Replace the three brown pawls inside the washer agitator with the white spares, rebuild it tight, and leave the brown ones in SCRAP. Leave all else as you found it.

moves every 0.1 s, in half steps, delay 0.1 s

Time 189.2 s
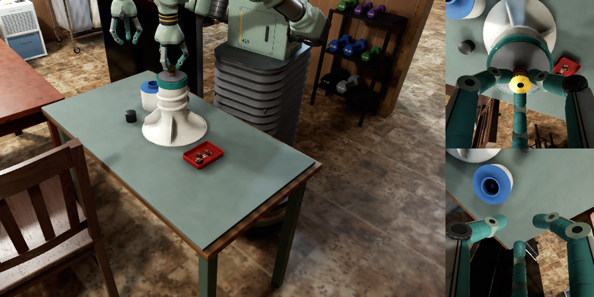C537 R412625583501600500406501533040t500472646i524514647m475514647e410589649 L458631540500600500598500517022t500520645i516491645m483491644e528561542

L503502500500604500500
L503502500500628500500
L503502500500638500500
L503502500500640500500
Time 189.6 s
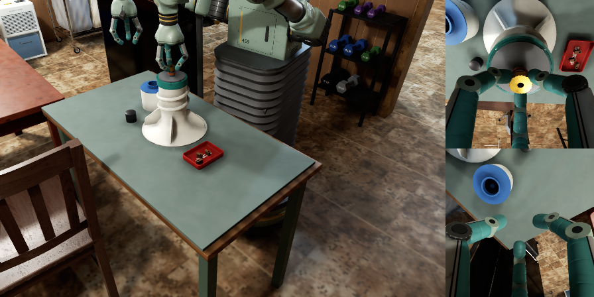C537 R412625583501600500406501533040t500472646i524514647m475514647e410589649 L458631540500600500596500472022t500520646i516491645m483491644e528562540

L503502500500640500500t499490496m514507493
L501502501500640500500
L501502501500640500500
L501502501500640500500
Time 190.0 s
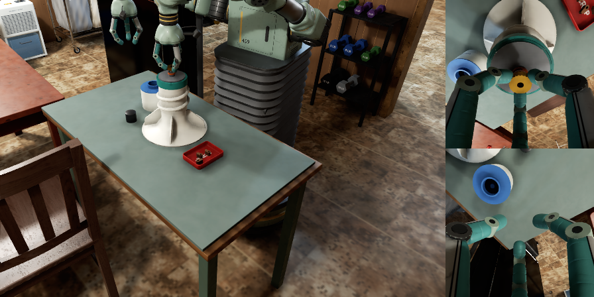C537 R412625583501600500406501533040t500472646i524514647m475514647e410589649 L458631540500600500540500408022t500520646i517491645m484491644e528564538

L501502501500640500500
L501502501500642500500
L501502501500642500500
L501502501500642500500
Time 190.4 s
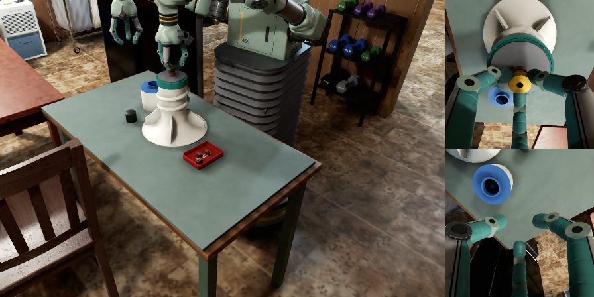C537 R412625582501600500406501533040t500472646i524514647m475514647e410589649 L458631540500600500473500404022t500520645i517491645m484490644e528565537

L501502501500640500500
L501502501500640500500
L501502501500640500500
L501502501500640500500t499491496m512509493
